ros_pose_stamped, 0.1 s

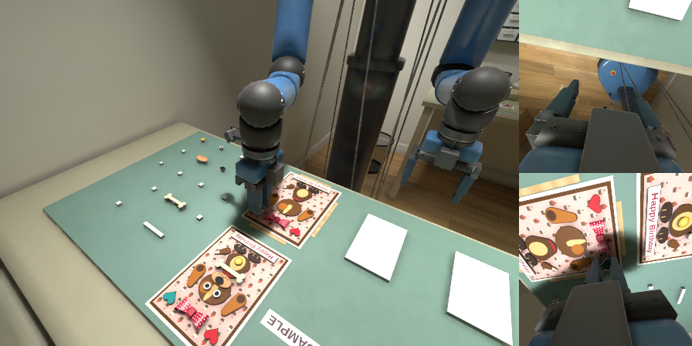R 501 -107 39, 0 0 -100, 99 -15 0, 20. L 283 216 54, 0 0 -100, -15 -99 0, 94. Base. Camera 866 81 423, -72 -37 -59, -47 89 1
right_pose: {position: {x: 0.5006, y: -0.1065, z: 0.0387}, orientation: {x: 0.758, y: 0.652, z: 0.000, w: 0.001}}
right_gripper: {position: 0.0203}
left_pose: {position: {x: 0.2831, y: 0.2164, z: 0.0539}, orientation: {x: -0.997, y: 0.076, z: -0.001, w: 0.000}}
left_gripper: {position: 0.0938}
base: {forward: 0.0000, left: 0.0000, turn_left: 0.000}

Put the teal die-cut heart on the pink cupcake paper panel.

right_pose: {position: {x: 0.5006, y: -0.1075, z: 0.0345}, orientation: {x: 0.758, y: 0.652, z: 0.000, w: 0.001}}
right_gripper: {position: 0.0154}
left_pose: {position: {x: 0.2829, y: 0.2165, z: 0.0539}, orientation: {x: -0.997, y: 0.076, z: -0.001, w: 0.000}}
